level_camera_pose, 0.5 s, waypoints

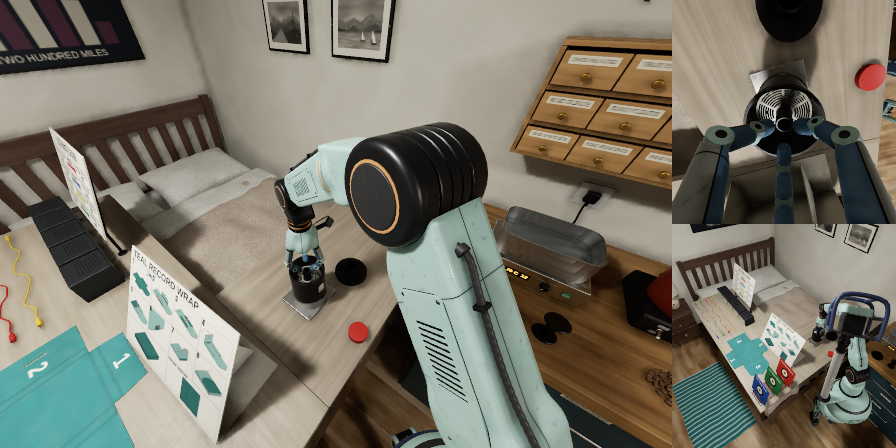R -89 553 451, 1 100 -1, 12 -1 -99, 27, tips 0 -21 146, 19 11 146, -19 11 145. Base. Camera 719, 0 66 75, 100 0 0
R478638363501600499512499401027t500500500i500500500m500500500 B500500500

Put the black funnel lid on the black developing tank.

R479636363500600501512501401036t500491501i507504501m494504501
